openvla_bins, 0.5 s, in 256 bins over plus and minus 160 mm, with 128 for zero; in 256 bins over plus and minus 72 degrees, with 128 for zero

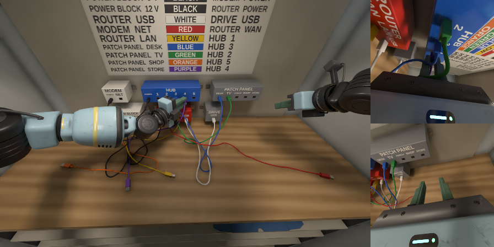R 350 -64 467, -8 -1 100, 100 -5 8, 34. L -8 -95 570, 60 -52 61, -2 -77 -63, 12. Base. Head 0 40. Camera 476, 0 -76 -64

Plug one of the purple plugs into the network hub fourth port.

128 128 128 128 128 128 78 129 132 131 128 128 128 0 128 128 128 128 128
